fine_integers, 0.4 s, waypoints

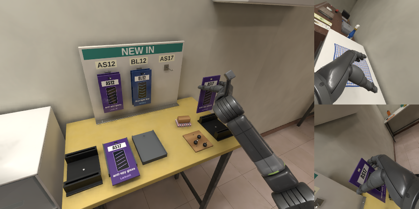R 581 -512 202, 98 0 -22, 0 -100 0, 86, tips 15 -6 125, 21 95 126, 4 96 125, -12 95 121, -28 94 107. L 594 318 221, 98 -1 -18, -1 -100 1, 96, tips 15 12 123, 21 -105 124, 4 -106 126, -13 -107 122, -28 -105 102. Base. Head -24 29. Camera 124 -38 501, 75 -36 -56, -40 -91 4
58130,-51166,20197,-24502,-28,-19653,8639,1541,-565,12496,2090,9545,12577,407,9604,12545,-1224,9543,12129,-2786,9423,10715,59368,31752,22077,24014,36,20061,9600,1532,1233,12299,2100,-10505,12445,379,-10630,12566,-1306,-10690,12191,-2809,-10498,10182,0,0,0,-4187,5011

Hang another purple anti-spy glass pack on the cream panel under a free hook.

62439,-42827,21923,-26207,-43,-17387,7117,1536,1332,12797,2078,8634,12679,415,9044,12530,-1273,9082,12226,-2782,9381,10733,59461,31810,22005,24018,30,20049,9553,1534,1238,12320,2097,-10593,12438,387,-10580,12559,-1302,-10688,12194,-2816,-10526,10178,-3,-11,-1,-4185,5011
